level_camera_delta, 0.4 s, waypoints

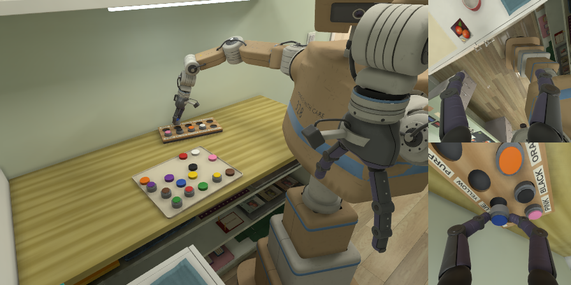R -209 592 1199, -32 94 9, -27 0 -96, 32, tips 0 -25 146, 0 24 146. L 193 291 292, 0 100 0, -17 0 98, 126, tips 0 75 146, 0 -74 147. Base. Camera 661, -2 52 85, 100 3 0

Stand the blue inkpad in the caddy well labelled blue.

R500518507501500500485t500517494i500475490 L500500500
